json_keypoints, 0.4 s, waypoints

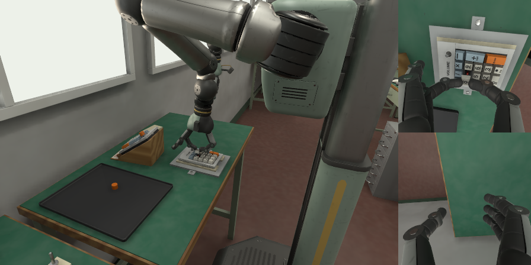R 414 -334 172, -1 0 -100, 1 100 0, 72, tips 0 -45 145, 23 44 147, 0 44 147, -23 44 147. L 340 36 52, 9 1 -100, -100 -1 -9, 9, tips 0 16 129, 23 -80 144, 0 -11 131, -23 -85 143. Base. Camera 51 759 479, 33 -85 -41, -93 -38 3
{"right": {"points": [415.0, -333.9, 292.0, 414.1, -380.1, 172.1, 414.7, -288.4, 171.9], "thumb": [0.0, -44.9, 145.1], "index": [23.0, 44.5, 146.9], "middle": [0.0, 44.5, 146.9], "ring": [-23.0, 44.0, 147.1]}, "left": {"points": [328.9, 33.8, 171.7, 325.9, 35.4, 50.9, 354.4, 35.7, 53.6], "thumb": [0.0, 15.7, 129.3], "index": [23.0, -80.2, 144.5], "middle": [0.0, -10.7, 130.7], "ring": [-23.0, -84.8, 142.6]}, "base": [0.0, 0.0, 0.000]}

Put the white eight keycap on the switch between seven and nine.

{"right": {"points": [415.1, -333.7, 291.9, 414.2, -379.9, 172.1, 414.7, -288.3, 171.8], "thumb": [0.0, -45.3, 145.1], "index": [23.0, 44.4, 146.8], "middle": [0.0, 44.5, 146.4], "ring": [-23.0, 44.6, 147.8]}, "left": {"points": [328.4, 32.8, 168.8, 329.6, 34.4, 48.4, 349.5, 34.2, 50.3], "thumb": [0.0, 10.5, 126.7], "index": [23.0, -79.8, 144.7], "middle": [0.0, -4.1, 126.8], "ring": [-23.0, -89.0, 139.7]}, "base": [0.0, 0.1, 0.000]}
